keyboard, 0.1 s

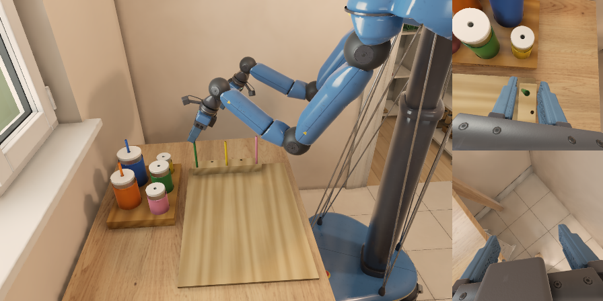R -31 703 1488, -45 87 18, 47 6 88, 94. L -161 648 1089, -51 86 3, 7 0 100, 34. Base. Camera 1587, -3 55 83, 100 5 0

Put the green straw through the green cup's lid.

L> f3 x34
